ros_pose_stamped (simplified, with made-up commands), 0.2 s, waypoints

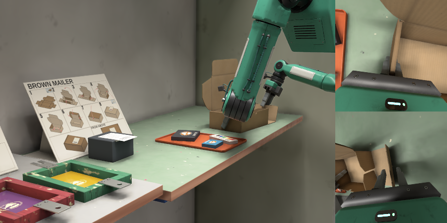R 587 -317 72, 17 42 -89, 20 -90 -39, 30. L 513 38 26, 45 9 -89, 20 -98 0, 9. Base. Camera -835 1398 418, 78 -60 -17, -61 -79 0
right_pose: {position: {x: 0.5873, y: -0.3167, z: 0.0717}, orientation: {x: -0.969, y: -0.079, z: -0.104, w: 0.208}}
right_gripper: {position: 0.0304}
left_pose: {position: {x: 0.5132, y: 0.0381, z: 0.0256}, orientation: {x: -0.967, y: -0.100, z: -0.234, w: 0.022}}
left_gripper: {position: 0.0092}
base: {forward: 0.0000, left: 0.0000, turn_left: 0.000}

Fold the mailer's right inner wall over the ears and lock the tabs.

right_pose: {position: {x: 0.5928, y: -0.3008, z: 0.0368}, orientation: {x: -0.969, y: -0.079, z: -0.103, w: 0.209}}
right_gripper: {position: 0.0224}
left_pose: {position: {x: 0.5127, y: 0.0416, z: 0.0141}, orientation: {x: -0.963, y: -0.097, z: -0.251, w: 0.027}}
left_gripper: {position: 0.0068}
base: {forward: -0.0001, left: 0.0002, turn_left: 0.000}
